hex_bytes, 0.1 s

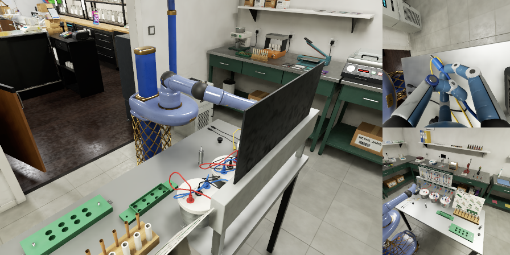R 361 748 1235, -3 81 58, 9 58 -81, 14, tips 0 28 101, 8 -1 142, -8 -1 142. Base. Camera 794, 1 51 86, 100 -2 0

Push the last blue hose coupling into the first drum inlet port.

7F479A70478D870721ECC800800800800800800800800800800800800
